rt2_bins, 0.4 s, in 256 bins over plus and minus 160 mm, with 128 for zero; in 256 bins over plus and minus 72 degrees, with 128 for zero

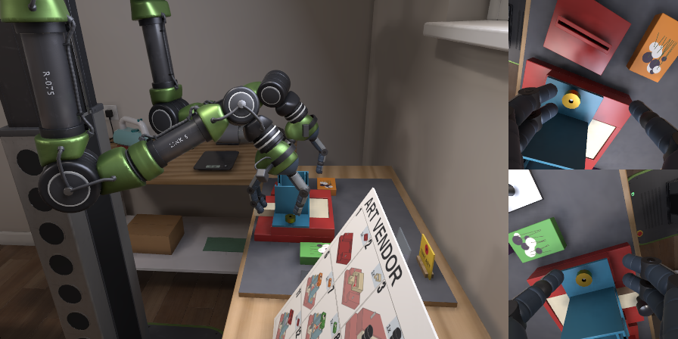R 430 -104 115, 2 7 -100, -97 23 0, 63, tips 0 -41 145, 12 39 147, -12 39 147. L 481 119 107, 1 -9 -100, 96 28 -1, 78, tips 0 48 146, 12 -47 147, -12 -46 147. Base. Camera 479 -817 506, -13 91 -39, 99 12 -5

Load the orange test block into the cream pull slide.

0 94 90 134 123 129 118 120 128 128 128 128 128 128 128 128 128 160 161 122 132 130 198 63 128 128 128 128 128 128 128 127 128 128 128 128
